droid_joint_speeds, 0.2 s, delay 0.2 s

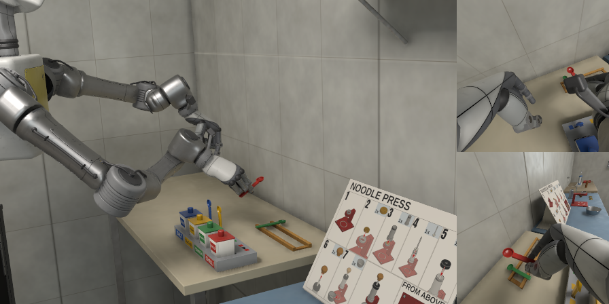R joints 45 23 -63 96 -1 -91 143, 714 -47 140, 54 36 -76, 52 -85 -3, 1, tips 16 37 134, 18 60 136, 7 49 68, -11 47 60. L joints 62 44 -64 122 46 -97 116, 608 86 224, -7 -26 -96, -87 -46 19, 17, tips 15 -28 134, 17 -74 136, 7 -47 80, -11 -44 71. Torso joints 794. Base. Camera 543 -1687 612, 7 98 -21, 99 -8 -6

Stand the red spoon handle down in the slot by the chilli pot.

[-0.16, 0.13, -0.06, 0.38, -0.47, 0.22, 0.20, 1.00, 0.000, -0.007, 0.001, 0.000, 0.006, 0.001, 0.000, 0.000, 0.000, 0.000, 0.000, 0.000, 0.21, -0.25, 0.27, -0.90, 0.73, 0.08, -0.30, 0.84, 0.000, 0.000, 0.000, 0.000, 0.000, 0.000, 0.000, 0.000, 0.000, 0.000, 0.000, 0.000, 0.003, 0.000, 0.000, 0.00]
